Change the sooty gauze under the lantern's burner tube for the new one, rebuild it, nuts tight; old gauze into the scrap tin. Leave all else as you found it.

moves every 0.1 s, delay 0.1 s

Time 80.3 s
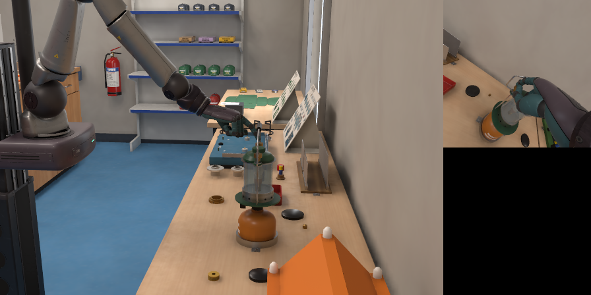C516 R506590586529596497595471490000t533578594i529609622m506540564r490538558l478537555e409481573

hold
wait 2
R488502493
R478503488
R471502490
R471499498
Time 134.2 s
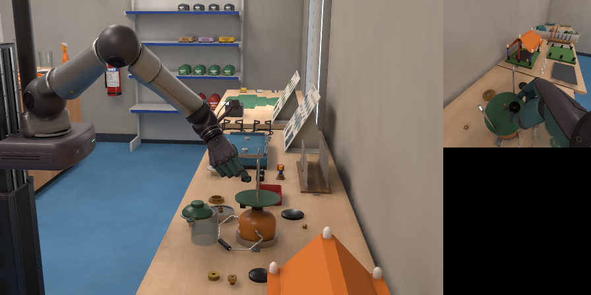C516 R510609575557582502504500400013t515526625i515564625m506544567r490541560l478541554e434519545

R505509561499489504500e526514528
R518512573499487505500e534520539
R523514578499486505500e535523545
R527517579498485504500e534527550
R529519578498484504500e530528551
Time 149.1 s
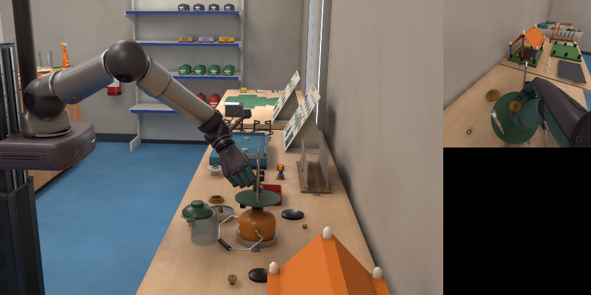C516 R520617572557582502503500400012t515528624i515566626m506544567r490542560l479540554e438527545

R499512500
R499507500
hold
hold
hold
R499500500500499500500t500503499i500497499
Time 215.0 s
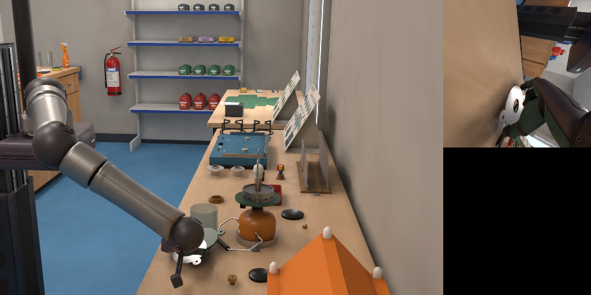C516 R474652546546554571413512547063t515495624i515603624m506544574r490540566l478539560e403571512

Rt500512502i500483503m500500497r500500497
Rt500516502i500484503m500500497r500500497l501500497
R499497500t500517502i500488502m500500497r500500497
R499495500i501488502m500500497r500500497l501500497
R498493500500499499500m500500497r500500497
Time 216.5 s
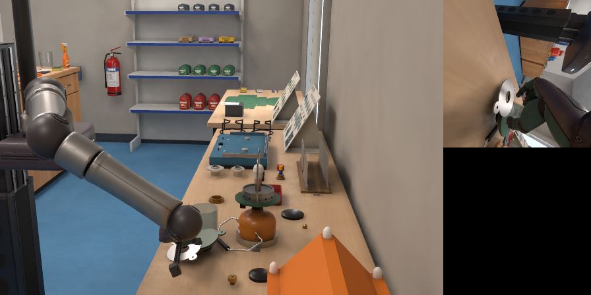C516 R473645545545554571412512547031t515516624i515580625m506544574r490540566l479539559e401565510

Ri500495500
Rt500503500i500495500
Rt500503500i500495500
Rt500503500i500495500
Rt500503500i500495500
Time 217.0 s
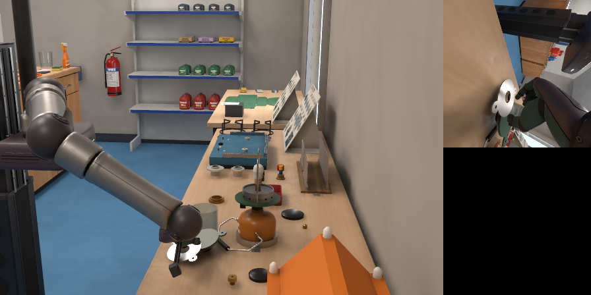C516 R473645545545554571412512546023t515521624i515573625m506544574r490541566l479539560e401565510

Rt500504500i500495500
Ri500495500
Rt500504500i500495500
Rt500504500i500495500
Rt499504500i500495500
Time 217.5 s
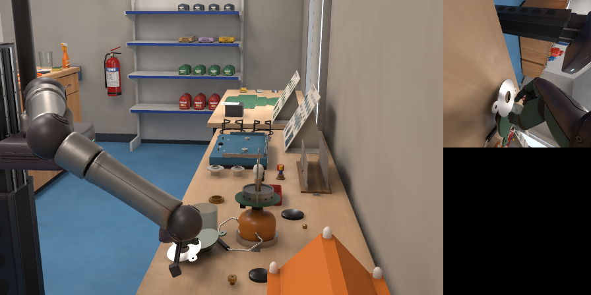C516 R473645545545554571412512546014t516526624i515565626m507544574r490541566l479539560e401565510

Rt499504500i500494500
Rt500504500i501494500
Rt500504500i501494500
Rt500504500i501494500
Rt500504500i500494500
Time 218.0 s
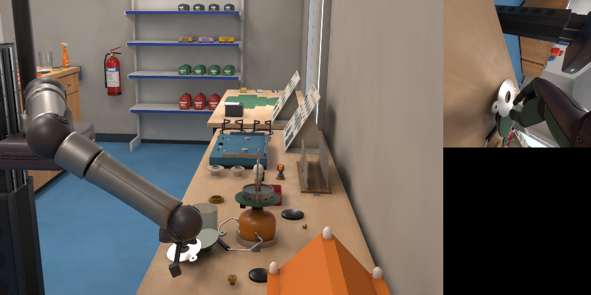C516 R473645545545554571412512546003t515532624i516556626m507544574r490541566l479539560e401565510

Rt500504500i500495499
R498499502t500496500i499505500
R494501505498503501500t500485500i499522500
R489502508496505502500t500485500e492484496
R485504511495508504500
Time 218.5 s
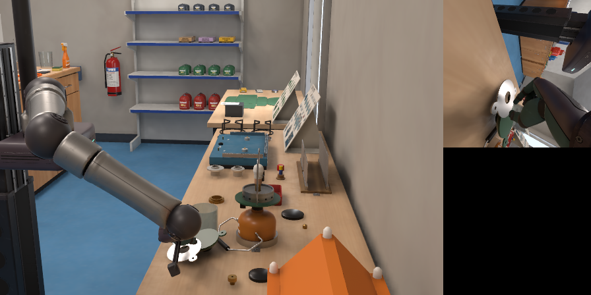C516 R472645545546555570413512548014t515526625i516565626m506544574r490541566l479539560e400565510

R483504512494509504500
R482505513494509505500
R481504513494509505500
R483504512495508504500e504463503
R485503510495507503500e509463505
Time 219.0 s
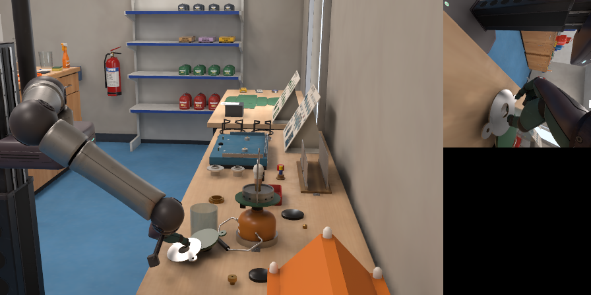C516 R465648550550563559419511558024t515520624i515574626m506544574r490541566l479539560e394557508

R491502507497505502500
hold
hold
hold
hold
R500502501
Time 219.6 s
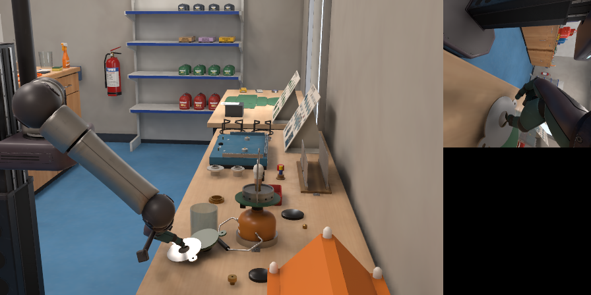C516 R462649552552566554422511562024t515520624i515574626m506544574r490541566l479539560e396547509

R501505502e509499503
R502508502e512499504
R502509503499500500500e513501504
R502509502e512501504
R501508502e509501503
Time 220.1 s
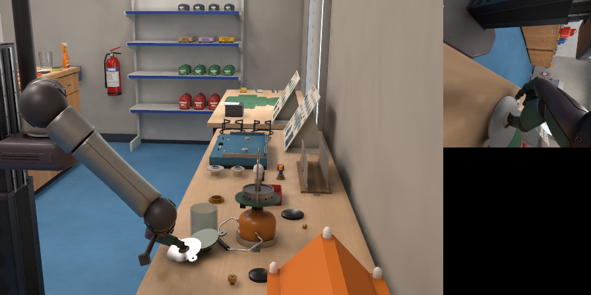C516 R463651552552567554422511562024t515520624i515574626m506544574r490541566l479539560e399547510

R501505502e509501503
hold
R499501501
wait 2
Rt500506500i500495500
hold
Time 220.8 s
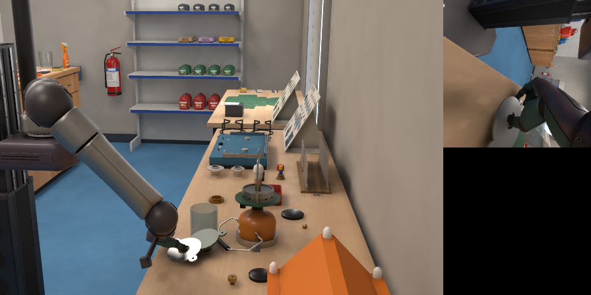C516 R464653553552567553422511562024t515520624i515574626m506544574r490541566l479539560e402548511

Rt500506500i500494500
Rt500505500i501493500
Rt500504500i501493500
Rt500504500i501493500
Rt500502500i501495499
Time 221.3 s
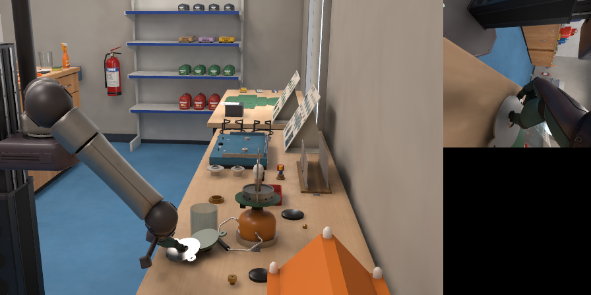C516 R463653553552567553422511562013t515528625i515568626m507544574r490541566l479539560e402548511

Rt500506498i501492497m500500499r500500499l500501499
Rt501510497i502488496m500500497r500500497l501500497
Ri501492498l501500497
R499497501t500502500i500499500m500500497r500500497l501501497
R498494500t499500500m500500497r500500497l500500498e501494501
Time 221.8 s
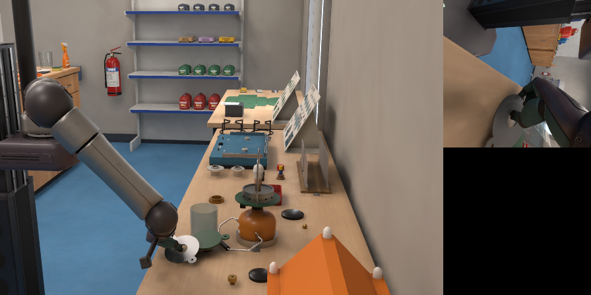C516 R464654553552567553422512562003t516533623i516559624m507544572r490541563l479539557e402548511

R497491499m500500497l500500498e504488503
R497489498t500502500m500500497r499501498l500501498e504484504
R498485495
R499481492i500499500
R500478490i500498500
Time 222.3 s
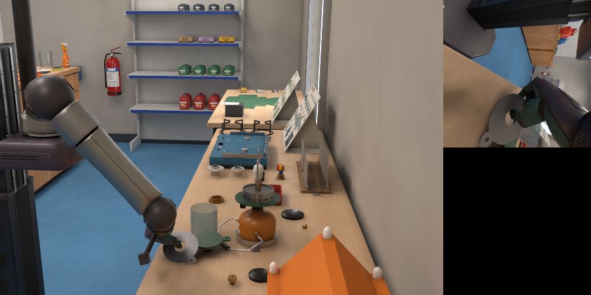C516 R463650552552567553422512562003t516533624i516559624m507544567r490541560l479540554e402543512

R500478490
R500482492t500501499
Rt500502499i500499500
hold
Rt499502500i500498500
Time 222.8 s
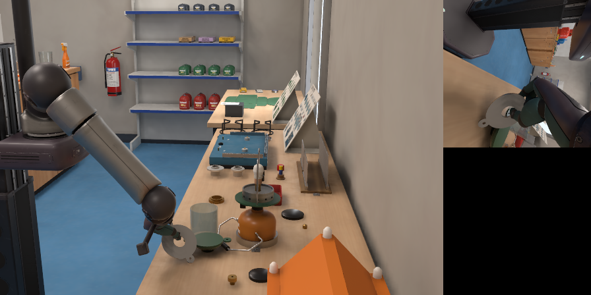C516 R463642548552567553422512562001t516535623i516558624m507544567r490541560l479541554e401537512

Rt500503499i501496499m500500499r500501499l500500499
Rt500504499i501496499m500501498r500501498
R499499500t500506498i501495498m500500497r500501498l500501498
R499497499i500495498m500501497r500501498
R499494496r500501498
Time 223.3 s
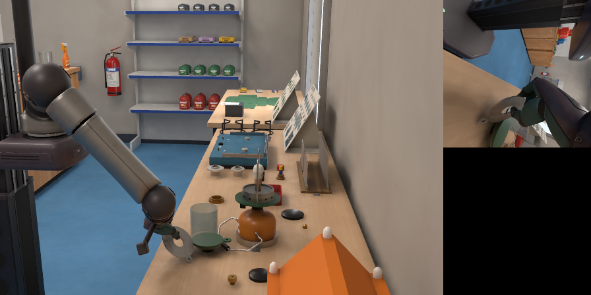C516 R463642548552567553422512562000t516538622i517555624m507544565r490542558l478541552e401537512

R498492495t500504499l500500499
R498492494
R498492494t501505499
R499492493i501495499
R499492494t500503499i500497499
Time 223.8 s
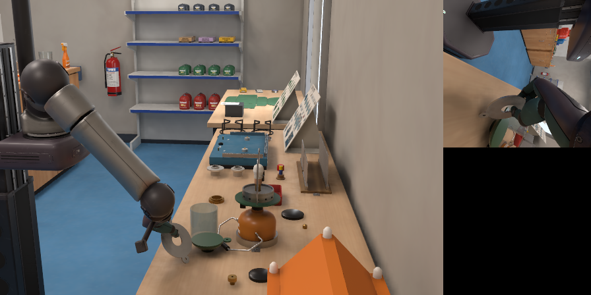C516 R463640545552567553422512562000t516539622i517554623m507545563r490543556l478541551e400535513

R499492495t499500500i500499500
Rt499499501i500501501m500499501r500499501l501500501
Rm500499502r500499502l501499502
Rt500501500i500499500m500499503r500499502
Rt500502500r500500502
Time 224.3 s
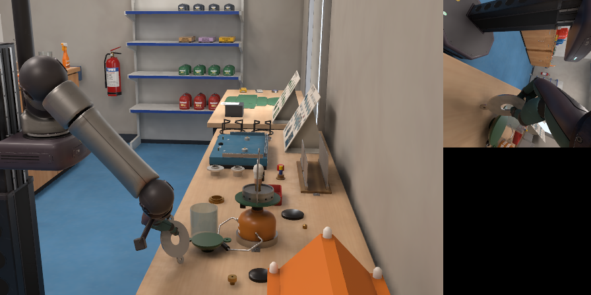C516 R463637543552567553422512562000t515537623i517555625m507544564r490542557l478541552e399534513

Ri500498499r500500501l500500501
hold
R500499500i500498500
R502498498e499503499
R504496496t500502499
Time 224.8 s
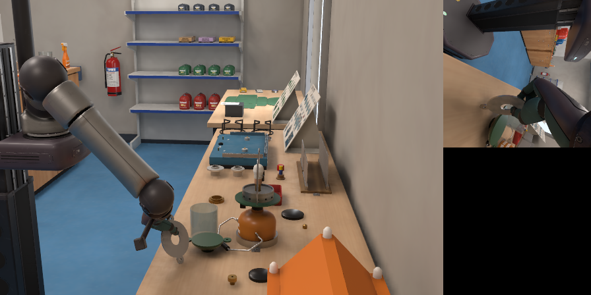C516 R463637543552567553422512562000t515538624i516555624m507544566r490542559l478541553e399534513

R505495495t500503499i500497499m500500501
R505495494
R505494495
R504494496
R504493496
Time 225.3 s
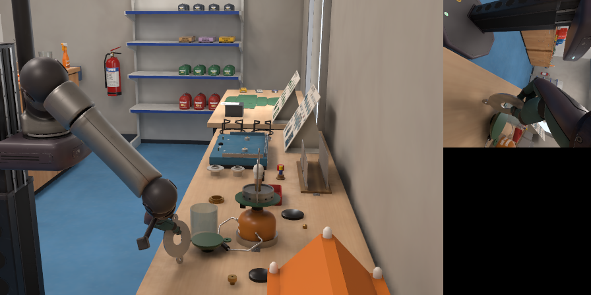C516 R465636541552567553422512562000t515539623i516554625m507544567r490542559l478541553e400534513

R504493496
R503493497
R502494498
hold
hold
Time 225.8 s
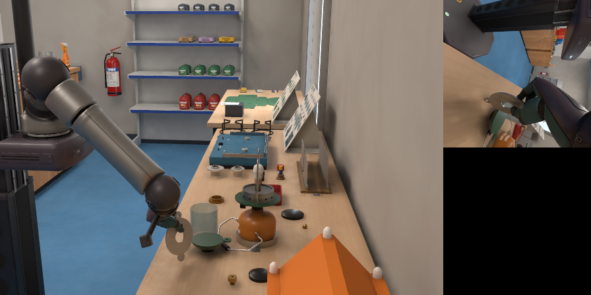C516 R467633539552567553422511562000t515539623i516554625m507544567r490542559l478541553e400534513

hold
R502498500500504501500t500504499i501495499m500500499
R504498499501509502500t500505499i501494498m500500498r500500499l501500499
R506497498502515504500t500506498i501493497r500501498l501501499e501491503
R508497497502519505500t500508497i501493497m500501498l500501498e503488505
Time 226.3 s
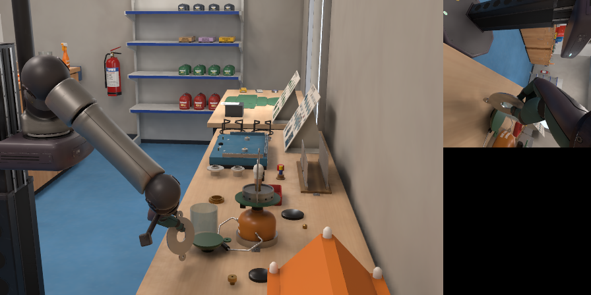C516 R468633538553567551424511565000t515539624i517553625m507544566r490542559l478541553e400533513

R509497497503522506500t501509497i502492497m500501498r500501498e506485507
R509497497504522506500e505487507
R508497497505522506500i501492497e506488507
R508498497505521506500m500500499e505491506
R507498497506521506500e504492505
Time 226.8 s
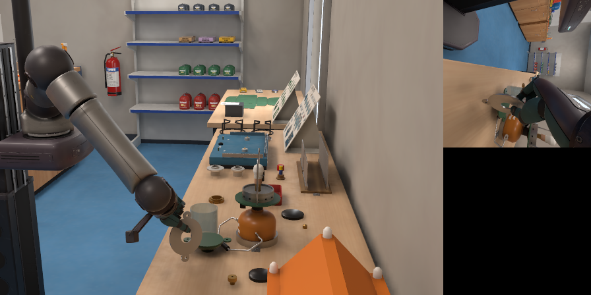C516 R472632536561570537447501585000t516540623i517553625m507545564r490543556l478542551e402528516

R506498497507521506500e504494504
R506499497508521505500e504495504
R505500497509521504500e503496503
R504500497510521504500e502498502
R503500497510521503500e497501498
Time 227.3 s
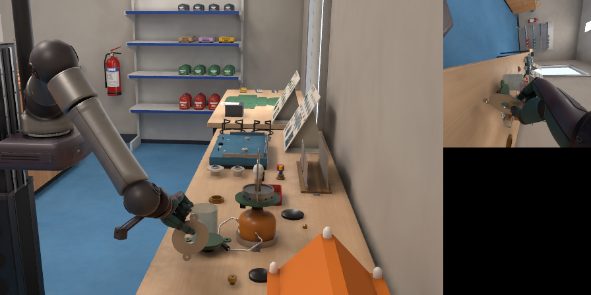C516 R475632534565572526476488596000t516540623i517553624m507545563r490543556l478542551e404525518

R502501498511520502500
R501502497511520501500
R501503498511520499500
R500504498511520499500
R499504499511520498500
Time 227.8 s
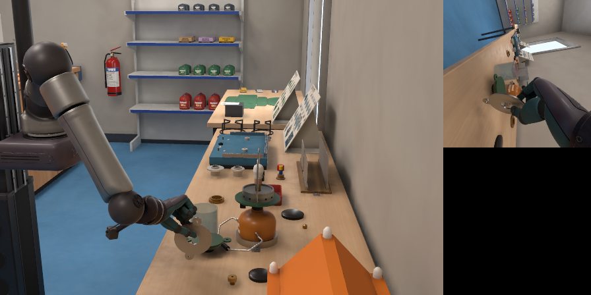C516 R477632532569571517506472596000t516540623i517553624m507545563r490543556l478542551e400527515

R499504499511520497500
R498505500512519496500
R498506500512519495500
R497507500512519495500
R496507501511519494500
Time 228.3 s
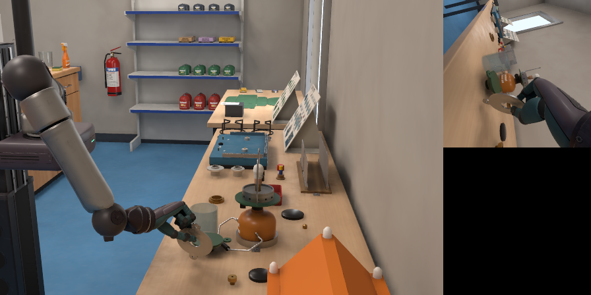C516 R477635531575566508531455584000t516540623i517553624m507545563r490543556l478542551e390534510

R496507501511519494500e465535488
R496507501510519493500e466537490
R496507501509517494500e471535493
R497506501507513495500e479529496
R498503502505508496500
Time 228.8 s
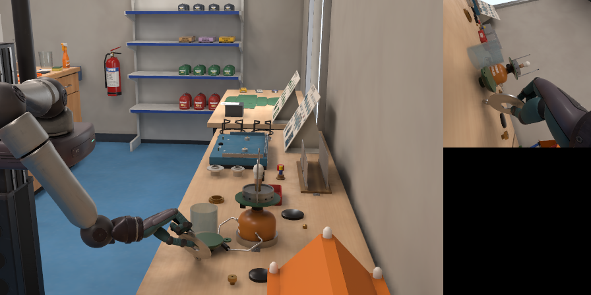C516 R476638531581558496547440564000t516540623i517553624m507545563r490543556l478542551e377548505

R499501501502504498500t501507498i501494498
Rt500503499i500497499
Rt500502499i500498499m500500502r500499501l501500501
Rm499499503r500499502l501499502
hold
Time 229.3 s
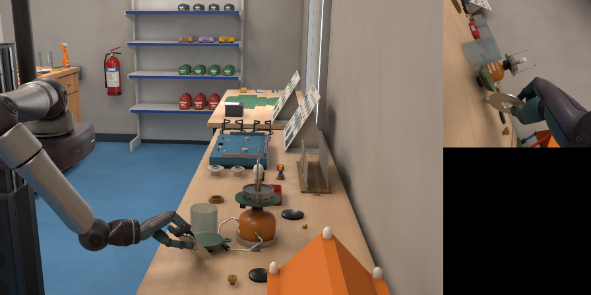C516 R476639531583556492549436558000t515539624i516553625m507545563r490543557l478542551e373553505

hold
R500499501500499500500t500502500i500498500m500500501
Rt500501500i500499500m501500500
Rt500499500i500501500m500500499
R499500501t500497500i500503500m500500499
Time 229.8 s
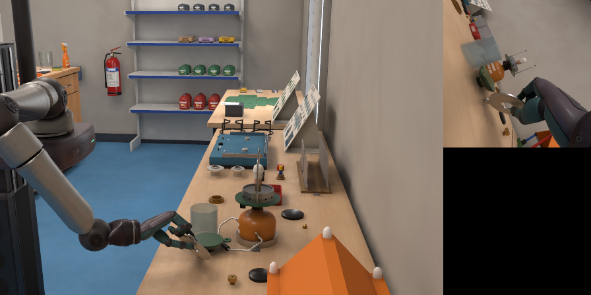C516 R476639531583556493549435559000t515538624i516554625m507544566r490542558l479541553e373553505

Rt500495500i499505500
R498499501t500489500i499512500m500500502r500500502l500500502
R494496502500501500500m500500504
R490492502t500493500i499508500m500500504r500497504
R485489502m500501504r500498504l500500502
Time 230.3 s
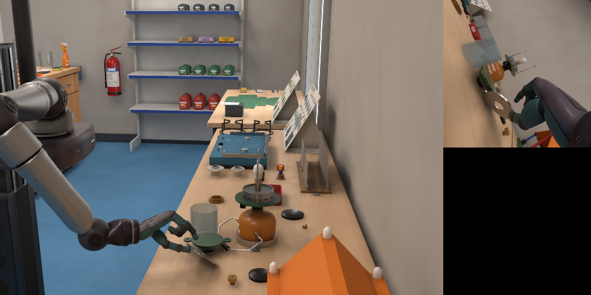C516 R475638531582556492549435558013t515527624i516566625m506544568r490542560l478540555e373553505

R482488502i500502501m500500502r500499505
R479486503m500500502r500500502l500500502
R476484504m500500502r500500502l500500502
R473481504m500500502
R471480504m500500502
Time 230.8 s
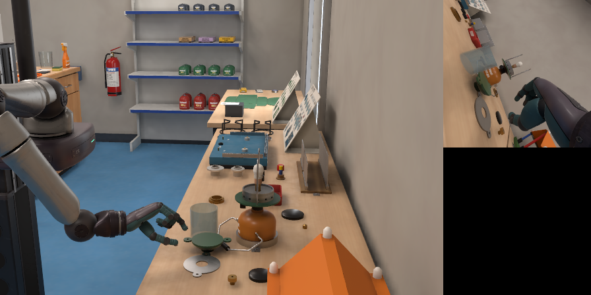C516 R466633532582556492550436558017t515525624i515569626m507544572r490540566l478540558e367546505

R474482503l501499502
R478485502
R486491502l500499501
hold
hold
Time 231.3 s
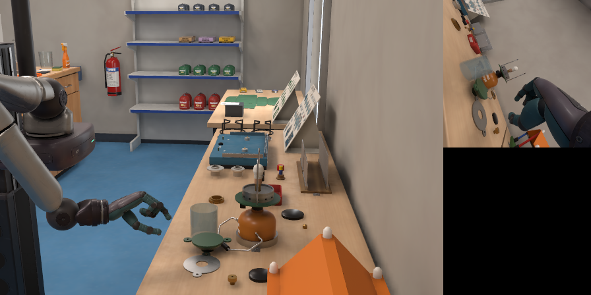C516 R457626533582556492550436558017t515525624i515569626m507544574r490540566l479539560e360538508

R500499501
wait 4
R500500501499500500500
R501500501497499500500
R503501502494498500500
R505501503490497500500
R507502504486496500500
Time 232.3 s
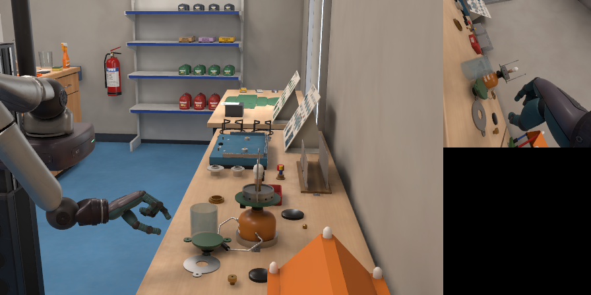C516 R457626533583556491549437560017t515525624i515569626m507544574r490540566l478539560e360537508

R508502504483495500500
R509502505479494500500
R511503505475492500500
R512502506472490500500
R514502507469488499500
